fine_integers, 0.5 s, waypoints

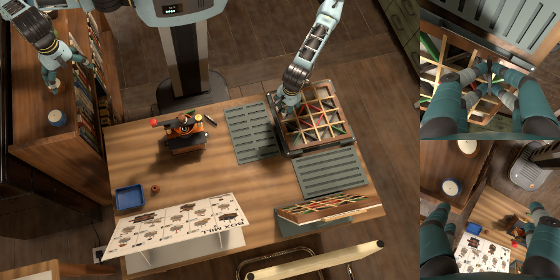R 285 -394 353, 0 0 -100, -50 87 0, 112, tips 19 -66 131, 19 66 131, -19 66 131, -19 -66 131. L 420 303 75, -1 4 -100, -90 -43 -1, 0, tips 18 7 130, 19 -9 130, -19 -8 131, -19 8 130. Base. Camera 930 -83 1232, -35 6 -93, 22 97 -2
28533,-39378,35313,8077,-30358,-22,11170,1858,-6587,13115,1857,6571,13121,-1857,6571,13121,-1857,-6575,13119,42043,30348,7453,-26346,16615,488,0,1849,724,12976,1857,-873,13025,-1857,-794,13083,-1857,806,13033,0,0,0

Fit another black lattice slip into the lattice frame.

28581,-39347,35315,7885,-30445,-84,11170,1858,-6583,13117,1857,6567,13123,-1857,6567,13122,-1857,-6567,13123,37277,37884,5145,-28636,12079,1226,0,1894,-2150,11000,1857,3181,9554,-1857,3392,9392,-1857,-3146,9660,-4,3,1
